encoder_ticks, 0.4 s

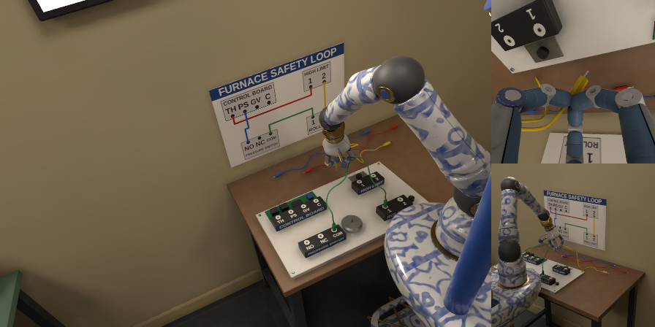R joints -45 31 -32 113 -3 32 -20, 515 83 128, 23 -24 -94, 75 66 1, 1, tips 0 -10 132, 5 2 130, -7 7 133. Torso joints 530. Base. Camera -289 593 947, 76 -16 -63, -35 -92 -19
1531,2404,1686,3332,2017,2408,1815,1,0,-10,132,5,2,130,-7,7,133,530,0,0,2048

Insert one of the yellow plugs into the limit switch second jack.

1253,2536,1421,3520,1796,2260,2019,0,0,4,122,-9,-5,118,9,-5,117,530,0,0,2048
